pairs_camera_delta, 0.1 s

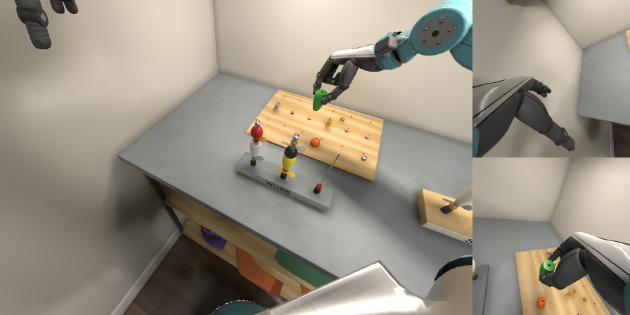R 213 -157 502, -36 66 66, -28 -75 59, 14, tips 15 27 124, 16 66 125, 7 45 64. L -224 -172 247, -14 64 75, 27 76 -59, 96, tips 15 12 123, 21 -106 124, 4 -106 125. Base. Head -19 50. Camera 1326, 0 -64 -77

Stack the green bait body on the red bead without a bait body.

R: position x=+2 y=+21 z=-37 rotation rx=-0.5 ry=-6.8 rz=-7.4 grip=-14 thumb thumb_x=+0 thumb_y=+10 thumb_z=-2 index index_x=+2 index_y=-11 index_z=-3 middle middle_x=+0 middle_y=+0 middle_z=+0 | L: position x=+0 y=+0 z=+0 | base forward=+0 left=+0 turn_left=+0.0 | head pan=+0.2 tilt=+0.0
